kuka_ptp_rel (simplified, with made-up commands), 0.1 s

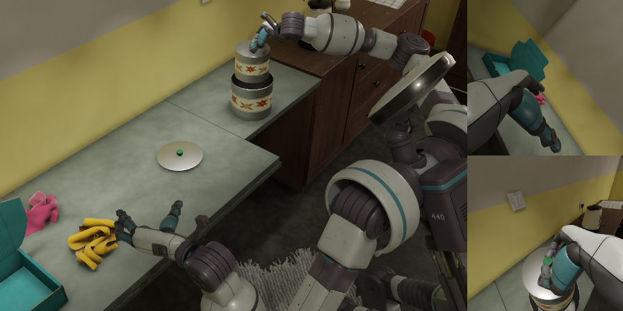R joints 132 38 -80 95 49 -80 117, 947 -122 293, 48 41 -78, 67 -74 2, 6, tips 25 40 132, 26 77 134, 9 56 79. L joints 27 37 82 133 72 -84 79, 413 648 312, 88 -43 -20, -43 -90 6, 119, tips 21 13 152, 30 -130 154, 6 -130 154. Torso joints 285. Base. Camera -382 1009 1205, 60 -47 -64, -62 -79 0

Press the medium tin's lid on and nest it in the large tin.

R: PTP_REL {A1 -0.43, A2 0.12, A3 -0.10, A4 0.25, A5 -0.38, A6 0.21, A7 0.28}
R: GRIP(0.0)
